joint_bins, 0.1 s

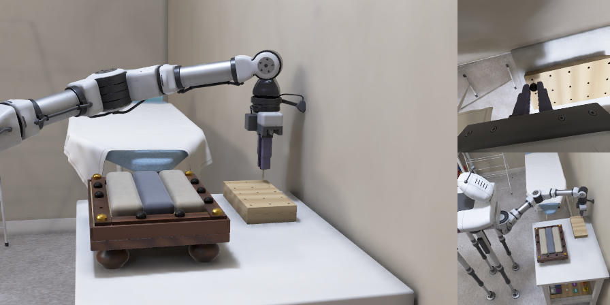R joints -41 101 84 63 83 100 157, 868 101 81, 0 0 -100, 0 -100 0, 15. Torso joints 487. Base. Camera 464 -1185 384, 24 95 -20, 97 -24 2

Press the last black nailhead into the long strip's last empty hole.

125 130 125 138 125 130 121 1 128 128 128 128
